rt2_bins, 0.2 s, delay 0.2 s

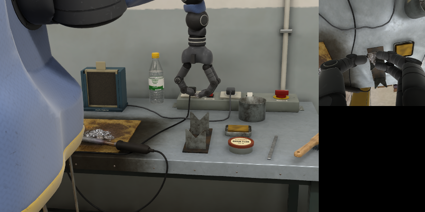R 837 -356 124, -1 0 -100, -22 -98 0, 20, tips 0 -23 159, 15 19 160, -15 19 160. Camera -696 -506 555, 94 18 -29, 18 -98 -3

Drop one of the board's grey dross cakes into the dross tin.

0 149 97 126 128 129 146 228 128 128 128 128 128 128 128 128 128
